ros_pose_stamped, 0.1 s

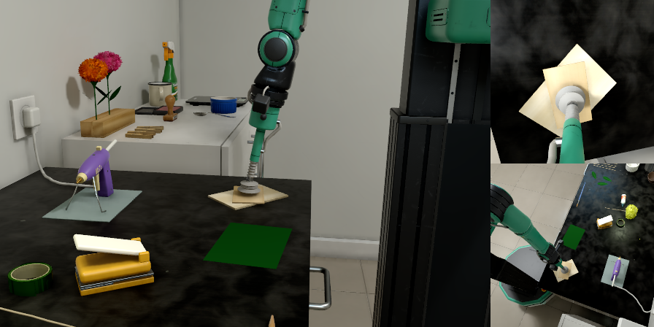R 30 -423 15, -1 -19 -98, 4 -98 19, 40. Camera 955 -309 313, -96 -12 -25, -13 99 1
pose: {position: {x: 0.0301, y: -0.4234, z: 0.0152}, orientation: {x: 0.995, y: 0.018, z: -0.008, w: 0.097}}
gripper: {position: 0.0400}

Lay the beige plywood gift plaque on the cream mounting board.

pose: {position: {x: 0.0344, y: -0.4253, z: 0.0587}, orientation: {x: 0.994, y: 0.022, z: -0.010, w: 0.110}}
